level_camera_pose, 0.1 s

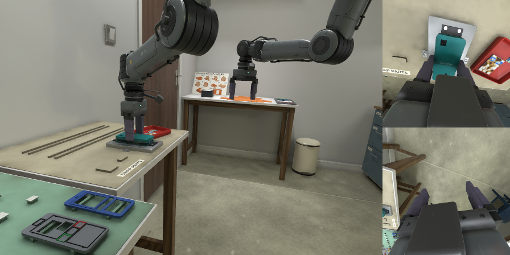R 238 103 1045, 0 100 0, 97 0 25, 94. L -191 225 780, -1 100 1, 28 -1 96, 58. Base. Camera 268, 1 24 97, 100 -4 0
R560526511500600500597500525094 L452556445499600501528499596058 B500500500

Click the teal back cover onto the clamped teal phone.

L452557445499600500527500596048
